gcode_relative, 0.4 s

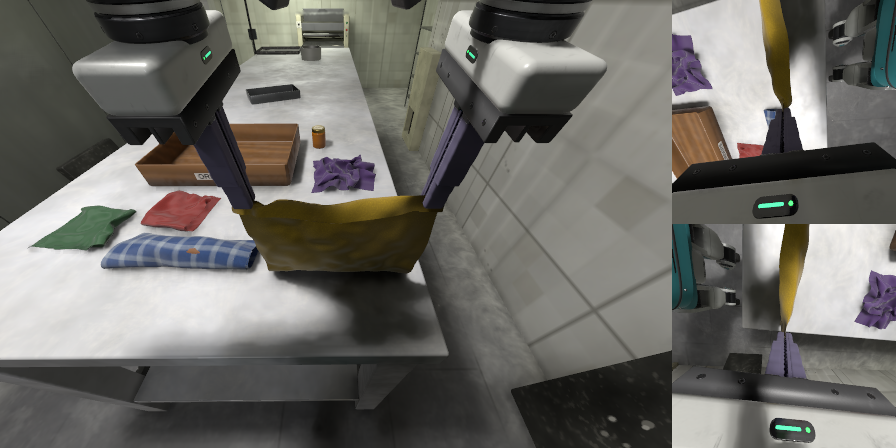R 383 -127 249, 14 0 -99, 99 -1 14, 2. L 381 121 249, 15 0 -99, -99 0 -15, 2. Base. Head 0 45. Camera 152 0 428, 71 0 -71, 0 -100 0

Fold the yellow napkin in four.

T1 G91 G1 X-32.9 Y-2.4 Z30.6 A0.1 B-1.7 C-0.1 S5.4
T2 G91 G1 X-33.0 Y2.4 Z30.7 A0.0 B-1.2 C0.0 S5.4
